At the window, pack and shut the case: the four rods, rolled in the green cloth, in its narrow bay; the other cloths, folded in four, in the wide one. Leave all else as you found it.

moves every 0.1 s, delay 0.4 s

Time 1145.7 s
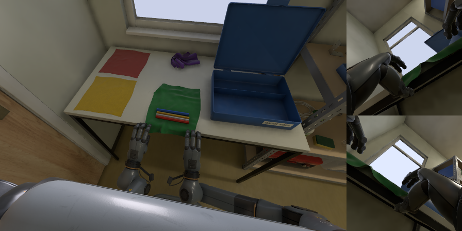C557 R520655318510527596503404526061t517508624i527586625m506586625r484586621e584618240 L472654328524526594494597475062t517492624i527414625m506414625r484414621e433615210 E510556

R501499505 L501499505e498501504
R501499506 L501499506e500501504
R501499506 L501498506e501501503
R501498506 L501498505e501501502
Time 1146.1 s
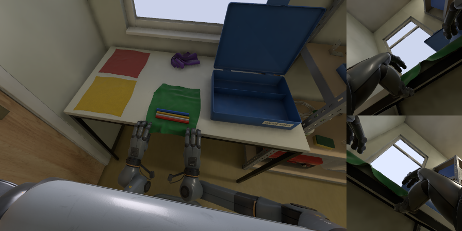C557 R520655321510526596503404526061t517508624i527586625m506586625r484586621e584618241 L473654330524526594493597475062t517492624i527414625m506414625r484414621e431616213 E510556

R501498505 L501498505e501501502
R501498504 L501498504e500501502
R501498503 L500498503
hold
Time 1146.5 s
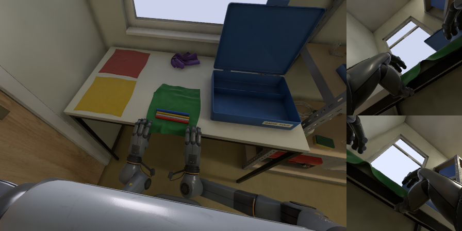C557 R520654323510527596503404526061t517508624i527586625m506586625r484586621e583618242 L473653333524526594493597475062t517492624i527414625m506414625r484414621e431616214 E510556

hold
hold
hold
R500499500 L501499500
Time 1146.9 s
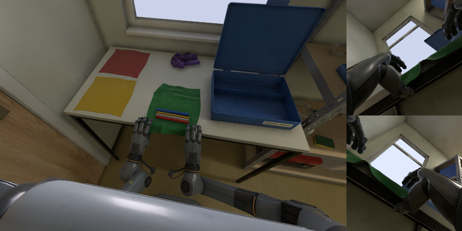C557 R521654325510527596503404526062t517507624i527586625m506586625r484586621e584617243 L473653334524526594493597475062t517492624i527414625m506414625r484414621e431617215 E510556

R500497500 L501497500
R500496500 L500496500500499500500
R500495500501500500500t500502500 L499495499
R500494499t500502499 L500495498
R500494498 L500495498
R500495498 L499495498
